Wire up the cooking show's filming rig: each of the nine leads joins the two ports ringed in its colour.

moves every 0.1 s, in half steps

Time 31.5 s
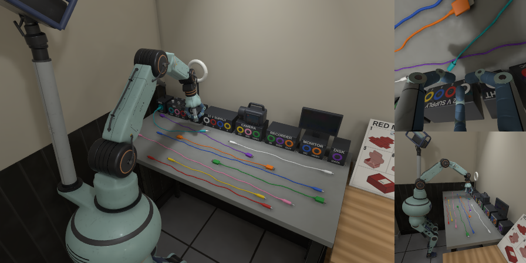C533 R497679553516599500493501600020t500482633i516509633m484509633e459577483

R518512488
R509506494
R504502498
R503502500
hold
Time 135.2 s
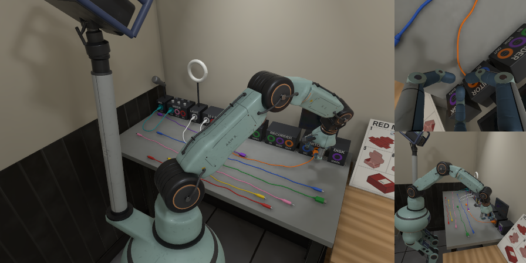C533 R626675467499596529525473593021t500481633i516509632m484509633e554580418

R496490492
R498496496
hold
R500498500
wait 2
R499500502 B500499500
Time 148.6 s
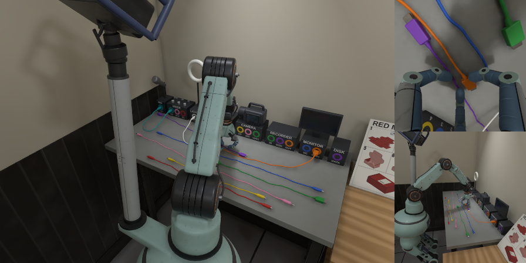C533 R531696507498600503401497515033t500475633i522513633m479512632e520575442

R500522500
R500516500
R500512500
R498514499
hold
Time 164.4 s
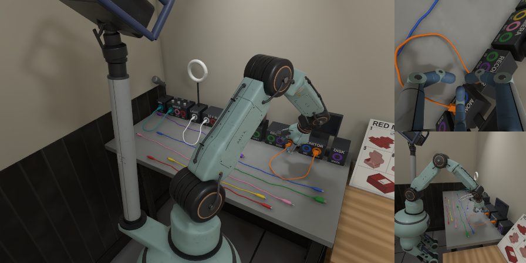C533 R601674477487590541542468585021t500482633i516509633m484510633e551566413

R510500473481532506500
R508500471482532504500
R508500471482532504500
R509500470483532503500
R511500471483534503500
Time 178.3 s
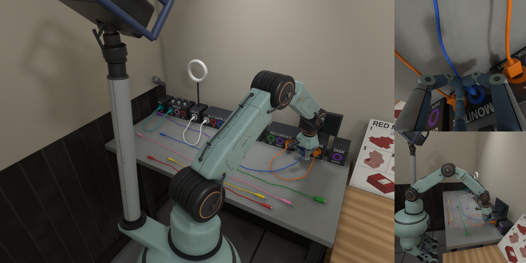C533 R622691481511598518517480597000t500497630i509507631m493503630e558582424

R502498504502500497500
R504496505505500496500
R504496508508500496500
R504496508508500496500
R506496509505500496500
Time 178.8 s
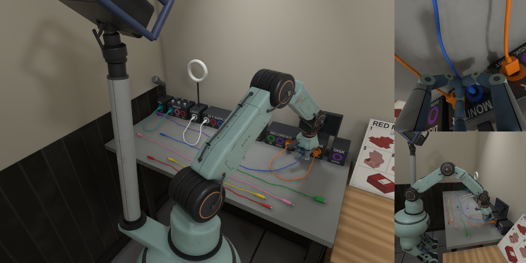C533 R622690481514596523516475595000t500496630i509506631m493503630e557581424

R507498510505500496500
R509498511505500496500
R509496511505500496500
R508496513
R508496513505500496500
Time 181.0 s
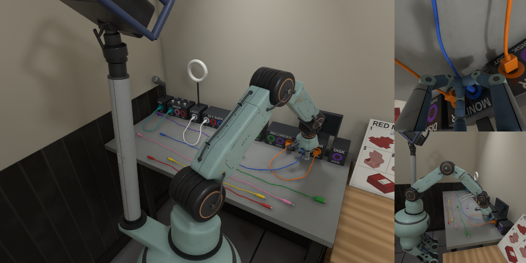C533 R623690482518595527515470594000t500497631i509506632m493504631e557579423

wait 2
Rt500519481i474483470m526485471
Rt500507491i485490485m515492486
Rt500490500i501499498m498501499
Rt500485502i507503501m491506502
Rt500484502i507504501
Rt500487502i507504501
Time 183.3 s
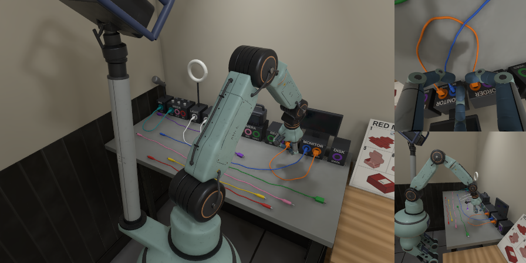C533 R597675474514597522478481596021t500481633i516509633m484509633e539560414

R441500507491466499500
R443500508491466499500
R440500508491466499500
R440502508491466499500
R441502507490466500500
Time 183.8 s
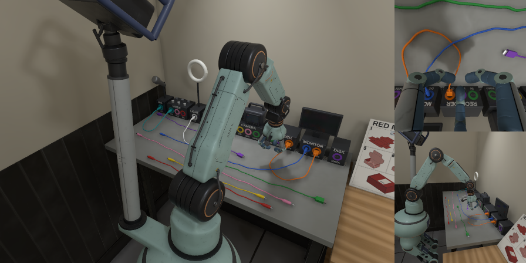C533 R581675476510598517448490585021t500481633i516509633m484509633e533557415

R441500507490464500500
R441500507493464500500
R441500507493466500500
R438500507492466501500
R440500508492464501500
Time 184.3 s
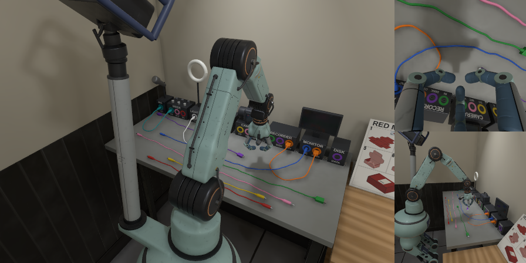C533 R564675477505599512423497564021t500481633i516509633m484509633e527555415

R440502508493464503500
R440502508493464503500
R441500507494466501500
R441500507494466501500
R438500507495464504500
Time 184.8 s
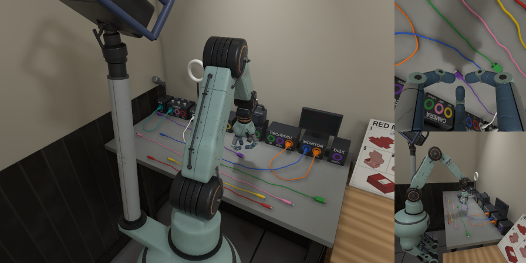C533 R547675479502600506406499535021t500481633i516509633m484509633e521554417

R433504508495466504500
R425512508495468504500
R423518508496474502500
R434522506499488502500
R449522505
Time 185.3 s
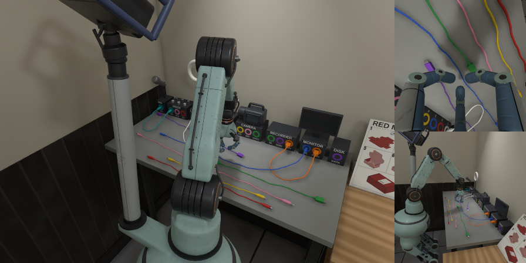C533 R528679481499600503401499510021t500481633i516509633m484509633e516555420

R468516504
R482510502
R490506500
R494504501
hold
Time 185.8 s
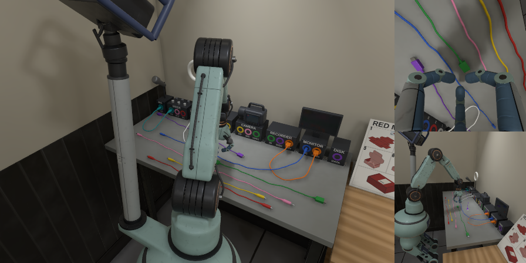C533 R522682482498600503401498510021t500481633i516509633m484509633e514556422

hold
hold
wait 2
R503508500t500494500i505503500m495503500
R505520496
R510538493
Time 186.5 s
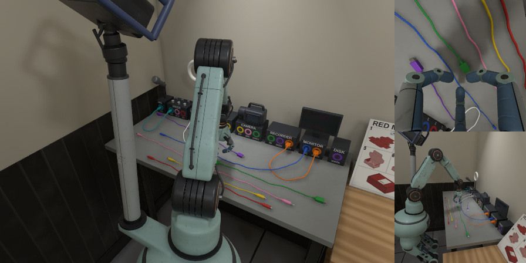C533 R523684481498600503401498510029t500477633i519511633m481511633e515556423

R513552489
R510552493
R506548495
R502536497
R501524498
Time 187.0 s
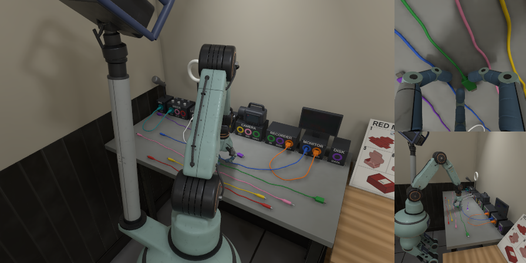C533 R525696480498600503401498510033t500475633i521512633m479512633e518562430

R500516500
R500514500
R500512500
R500508500
hold
hold
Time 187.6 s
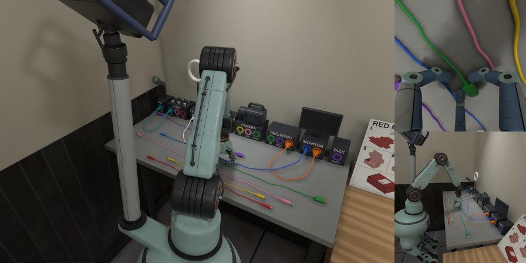C533 R525699480498600503401498510032t500476632i521512632m479512633e518564432

Rt500505501i496498501m504497500
hold
Rm504497500
R500506500t500503501i496498501m504498500
Rm504498500
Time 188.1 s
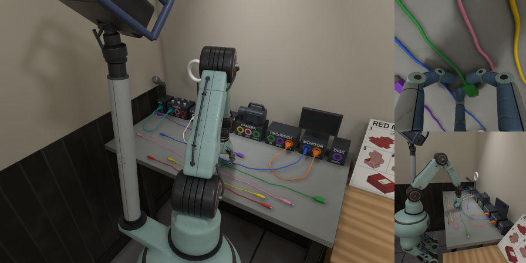C533 R525699480498600503401498510021t500481632i516510632m484509632e518564432

Rt500502501i496498501m504498500
Rt500503501i496498501m500501500
Rt500503501i501500501m500501500
Rt500503501
Rt500504501
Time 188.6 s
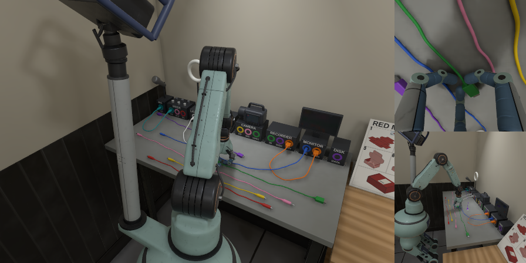C533 R525699480498600503401498510017t500486632i515509632m485509632e518564432

hold
Rt500503501
Rt500503501
Rt500503501
Rt500503501
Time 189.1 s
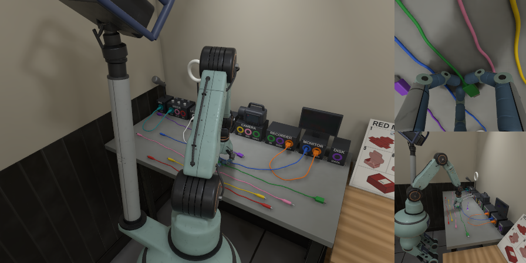C533 R525699480498600503401498510013t500492632i515509632m485509632e518564432

Rt500503501
Rt500504501
Rt500504497i493496496m508495495
Rt500510492i483491489m517490488
Rt500514487i477487481m523487480
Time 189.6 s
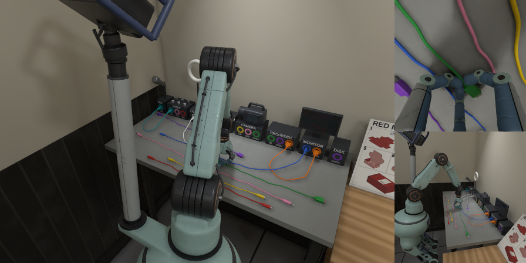C533 R525700480498600503401498510002t500497630i512508630m491504629e518564432

Rt500513489i479488483m519490484
Rt500511492i483489487m515493488
R500498500t500508495i487491491m511495492
R500492500
R500482500i486491490
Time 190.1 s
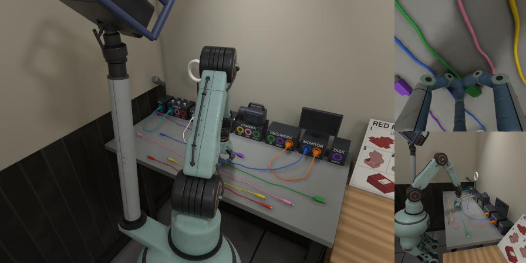C533 R525699480498600503401498510001t500498630i511507630m491504629e518564432

R500472500t500509494m512494491
R500458500
R500440500
R500434500
R500436500
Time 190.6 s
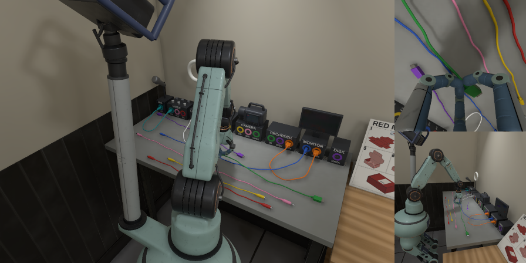C533 R525684480498600503401498510001t500498630i511508630m491504630e516557423

R499446502
R500464500499498502500
R500480500
R500488500500500500500
R500494500
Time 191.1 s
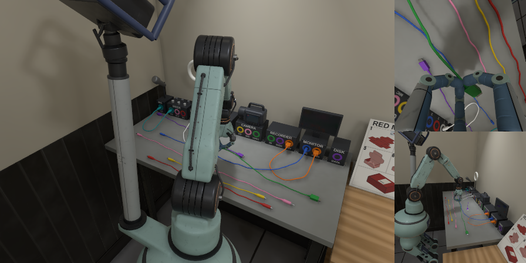C533 R525677480498600503400498510001t500498630i511508630m491504630e515553418

R500498500
hold
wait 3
R502500501500504500500
R505500504500508500500
R511500505500516500500
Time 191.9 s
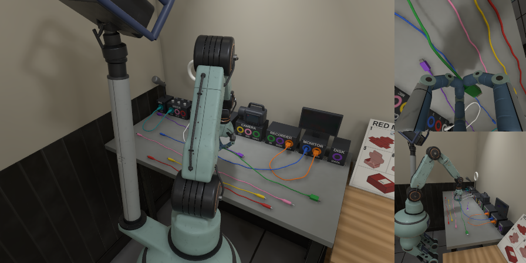C533 R526676480498600503401498513001t500498630i511508630m491504630e515553418

R514500508502524501500
R520502510502530501500
R523502512503534500500i485490489
R523500512503538500500t500509493
R523500512502538501500m513494490
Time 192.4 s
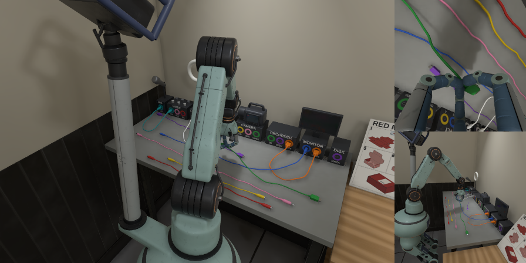C533 R531677483499600505409497540000t500498630i511507631m491504630e517554419

R525500513502536501500
R524502515503536500500
R522502514503538500500
R522500511502538501500
R523500512502536501500t500510493
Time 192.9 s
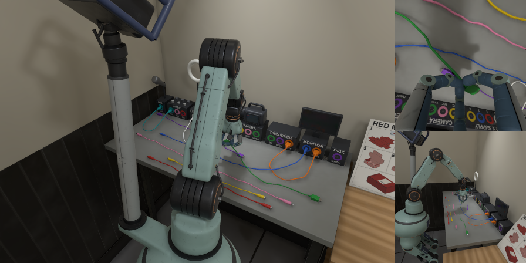C533 R537677486500600507429495570000t500498630i511507631m491504630e519556421

R525500513503536502500
R523502512503536502500m513494490
R523500512503538502500
R523500512503538502500
R523500512503536502500
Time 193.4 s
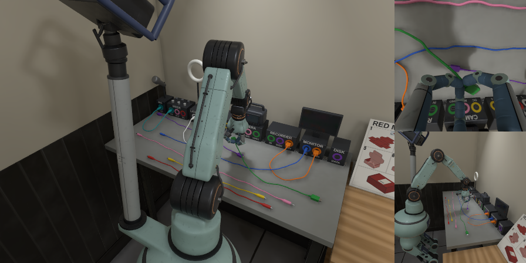C533 R544677490500600510458491590000t500498631i511507631m491504630e522558423

R524502515502536501500
R524502515502538501500
R523500512503538502500
R523500512505536504500
R523502512503536502500
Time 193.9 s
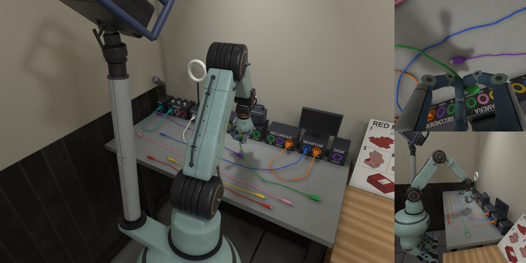C533 R551677494502599512492488599000t500498631i511507631m491504630e524560425

R523502512503536502500
R523502512505536504500
R522504514505534504500
R522520518503528502500
R522538521502524501500
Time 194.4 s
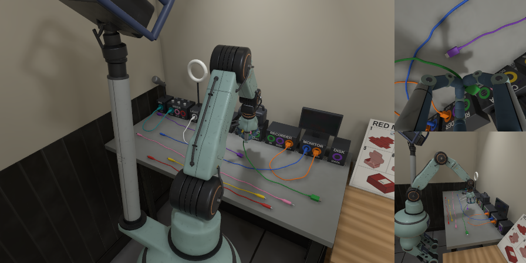C533 R557679498503599515524485596000t500498631i511507631m491504630e527563427

R520548520502514501500
R513550517
R508540513
R504528508500500500500
R504516505
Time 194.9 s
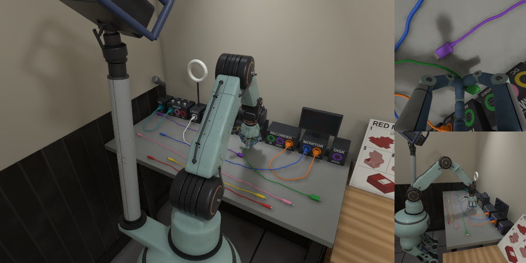C533 R560691502503599515530485594000t500498631i511507631m491504630e531571434

R503508502
hold
hold
hold
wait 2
R504500508503500500500
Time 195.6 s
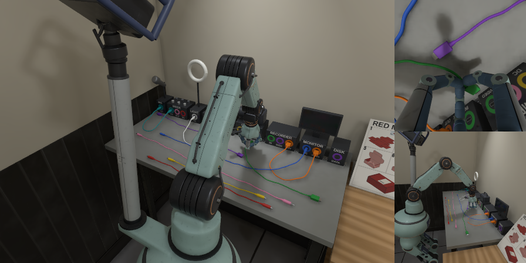C533 R561692503503599515530485594000t500498631i511507631m491504630e531572435

R510498517504500501500
R514496525508500503500
R518494530510498503500
R519494528509498501500
R517494527509498501500
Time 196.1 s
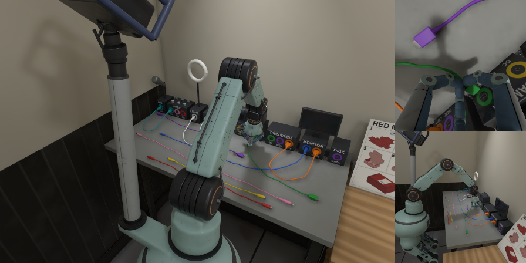C533 R565690510501598522530479593000t500498631i511507631m491504630e534574436

R512496521
R508498513504500501500
R506500509
R505500506
R504502505
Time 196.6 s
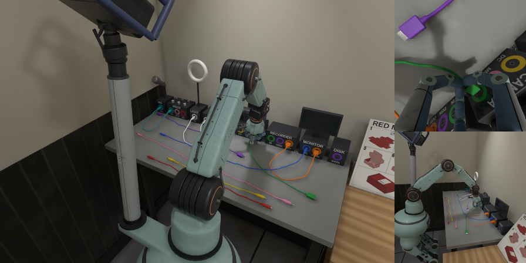C533 R567690513501597525529476593000t500498631i511507631m491504630e535576437

R504502505
R502502504
R502502504
R502500504
R502500504
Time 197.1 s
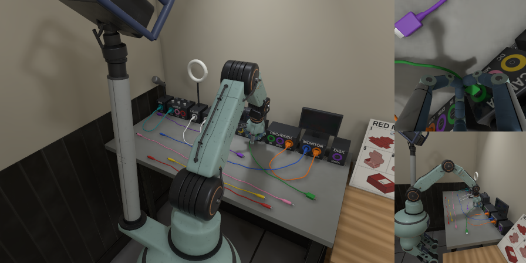C533 R568690514501597525529476593000t500498631i511507631m491504630e535577438

Rt500512491i483489486m515492488
Rt500513489i481488484m517491485
Rt500515488i479487482m519490483
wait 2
R502500504i479487481
R504500505t500515487
hold
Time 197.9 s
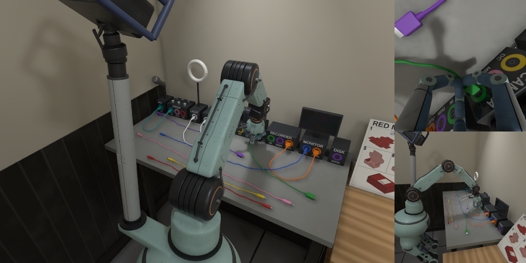C533 R568690514501597525529476593000t500498631i510507631m492503630e536577438

R504500508501500498500
R506500509
R506500512
R506500512503500500500
R508500513
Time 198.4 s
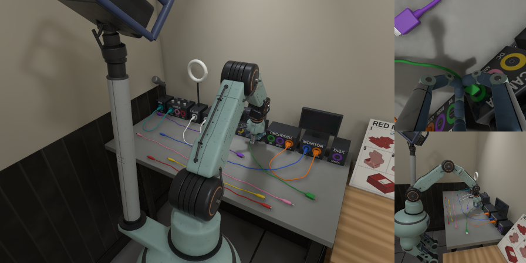C533 R568690515501597526529475592000t500497631i510506631m492503630e536578438

R509500514
R510500517501500498500
R510498517
R510498517
R510498517501500498500
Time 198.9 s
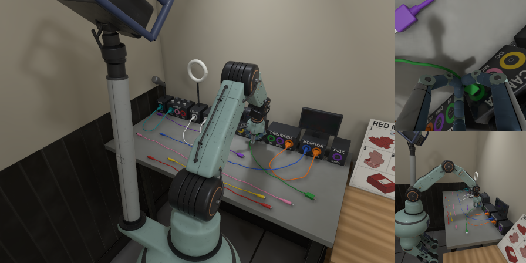C533 R569690515502596526529474592000t500496631i511505631m492502630e536578438

R510498517
R510498517503500500500
hold
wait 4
R510498517
R510496517
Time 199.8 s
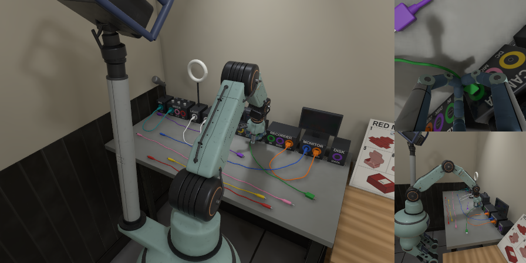C533 R569690516502596527529473592000t500495631i511504631m492501630e536578438

hold
hold
R512500518
R512502518
R508504516
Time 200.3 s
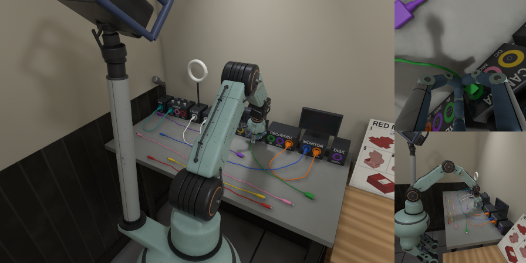C533 R569690516502596527529473592000t500495631i511504631m492501630e536578438

R508502513
hold
R508500513
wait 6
R506500509
R504500508
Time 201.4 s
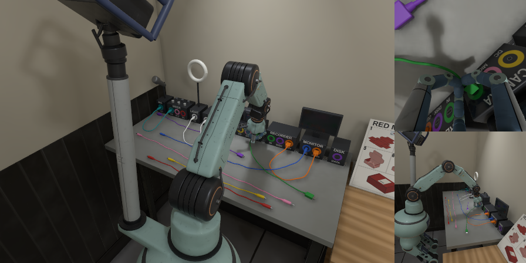C533 R569690516502596528529473592000t500496631i510505631m492501630e536578438

R502500504
R500500500
R498500499m519492482
R497500498
Rt500516487
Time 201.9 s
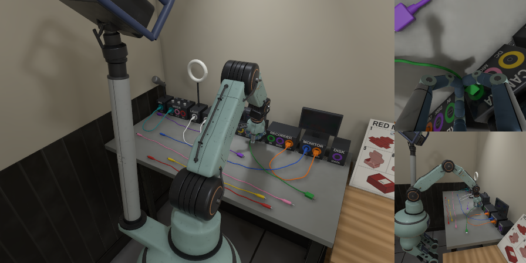C533 R569690516502596528529473592000t500498631i510507631m493503631e536577438

Rt500514489i480488483m517492484
Rt500511492i484490488m513494489
R500500500
Ri484489487m514494488
Rt500512491
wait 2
Rt500509492i485490488m512494489
Rt500499497i493495494m504499495
Rt500487501i502500499m495504500
Rt500483502i505502500m492507501
Rt500483502i505504501
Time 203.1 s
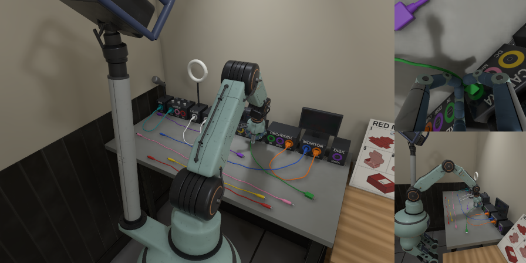C533 R569690516502596528529473592008t500490631i513507632m489504630e536577438

Rt500487501i505503501m493507502
Rt500492500i502501501m495505502
Rm496504502
R498496499m498504502
R496488495t500502501
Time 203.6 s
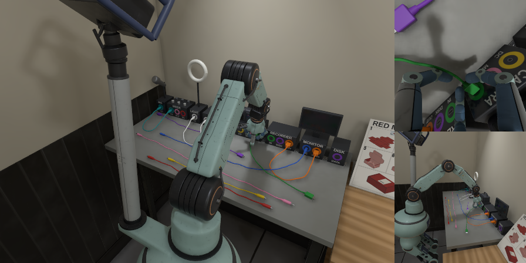C533 R569690516502596528529473592026t500476632i517510633m482510633e535577437

R493476490t500504500m501501500
R488462482t500505500m502499499
R481450472500502500500m502498499
R472440460499506502500m502498499
R472448460496514505500t500501500
